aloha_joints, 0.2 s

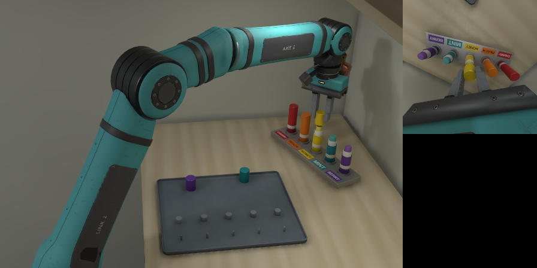R joints -46 26 72 0 82 -14, 658 608 135, 0 0 -100, -87 50 0, 26. Camera 486 -692 823, -10 86 -51, 99 12 0
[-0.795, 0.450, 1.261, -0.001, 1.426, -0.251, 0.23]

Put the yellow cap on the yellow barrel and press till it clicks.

[-0.795, 0.449, 1.262, -0.001, 1.425, -0.251, 0.00]
